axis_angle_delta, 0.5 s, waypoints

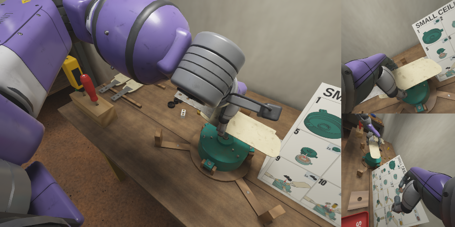R 463 -332 322, 0 0 -100, 61 79 0, 16, tips 17 25 106, 17 69 108, 6 44 74, -10 40 66. L 443 105 196, 9 -8 -99, -99 -10 -8, 62, tips 16 -8 125, 21 -88 125, 4 -82 125, -13 -80 122. Base. Head 38 47. Camera 156 50 492, 54 43 -73, 62 -78 0

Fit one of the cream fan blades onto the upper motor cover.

right position: 0.0 0.0 0.0; gripper: 1.6; thumb: 0.0 0.0 0.0; index: 0.0 0.0 0.0; middle: 0.0 0.0 0.0; ring: 0.0 0.0 0.0
left position: -3.7 -12.9 2.4; rotation: -0.02 0.00 -1.00 29.5; gripper: 4.7; thumb: 0.1 -1.3 -0.1; index: 0.0 1.1 0.0; middle: 0.0 0.1 0.0; ring: 0.0 0.0 0.0
head: -0.1 0.0
